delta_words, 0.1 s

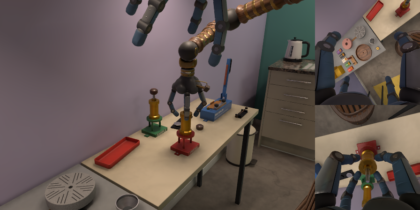R 126 440 1038, 0 100 1, -100 0 8, 65, tips 0 -42 179, 43 0 178, 0 42 179, -43 0 179. L 27 41 535, -36 90 24, 54 -1 84, 195, tips 0 110 179, 110 0 179, 0 -110 179, -110 0 179. Base. Camera 627, -1 36 93, 100 1 0

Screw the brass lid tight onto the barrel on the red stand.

R right 0 ccw 25 open 1t500500500i500500500m500499499r500500500 L right 0r500500500 B500500500
